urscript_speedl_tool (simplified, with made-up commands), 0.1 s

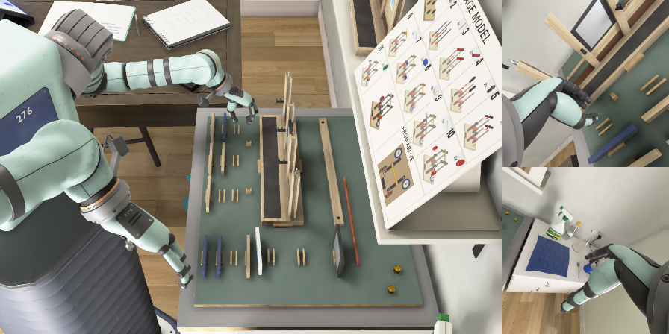R -131 653 389, 0 100 0, 85 0 -53, 81, tips 13 -10 103, 18 89 104, 3 90 105. L -24 1033 1067, 0 100 2, -100 0 0, 21, tips 13 -23 104, 18 -57 106, 3 -56 105. Base. Camera 1106, 0 76 65, 100 0 0

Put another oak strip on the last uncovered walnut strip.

right: speedl(in_tool([0.000, 0.000, 0.000, 0.00, 0.00, 0.00]), a=5)
right: rq_move(0)
right: set_thumb([0.000, 0.000, 0.000])
right: set_index([0.000, 0.000, 0.000])
right: set_middle([0.000, 0.000, 0.000])
left: speedl(in_tool([-0.037, 0.196, 0.032, 0.01, 0.07, 0.00]), a=5)
left: rq_move(187)
left: set_thumb([0.000, 0.000, 0.000])
left: set_index([0.000, 0.000, 0.000])
left: set_middle([0.000, 0.000, 0.000])
set_base([0.000, 0.000, 0.00])
